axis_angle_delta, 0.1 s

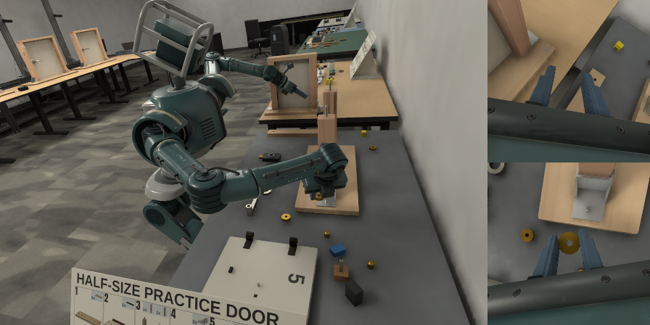R 503 -167 845, -19 47 -86, 93 36 -1, 29. L 374 553 935, 70 31 -64, 41 -91 1, 38. Base. Camera 568 -900 1378, -32 82 -48, 95 29 -14

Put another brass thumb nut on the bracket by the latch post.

right position: 1.3 3.4 0.4; rotation: 0.00 0.00 1.00 10.5; gripper: 0.1
left position: 0.0 0.0 0.0
